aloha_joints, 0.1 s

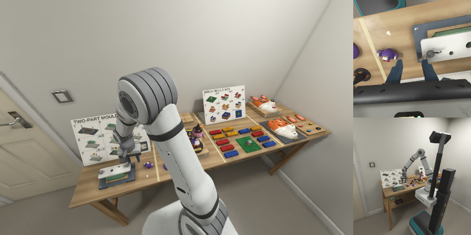R joints -29 23 122 1 35 39, 439 211 91, -1 0 -100, 19 98 0, 40. Torso joints 492. Base. Camera 4 119 715, 72 -29 -63, -37 -93 0
[-0.502, 0.402, 2.126, 0.014, 0.619, 0.681, 0.36, 0.492, 0.000, 0.000, 0.000]

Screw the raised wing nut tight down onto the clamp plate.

[-0.544, 0.357, 2.208, 0.007, 0.580, 0.685, 0.36, 0.492, 0.000, 0.000, 0.000]
